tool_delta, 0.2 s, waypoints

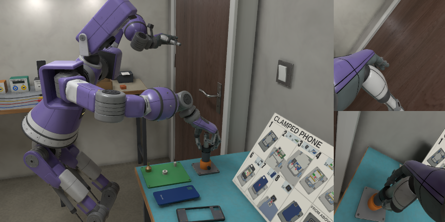R 154 564 1114, 0 100 0, 100 0 2, 30, tips 14 25 124, 24 69 126, 6 70 125, -10 40 60. L 51 217 1601, 97 22 14, 12 10 -99, 96, tips 15 12 123, 21 -106 124, 4 -106 125, -13 -107 122. Base. Camera 664, 0 35 94, 100 0 0

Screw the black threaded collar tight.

R500500500500500553485t501512497i499491498m500492498r500500498 L500500500 B500500500
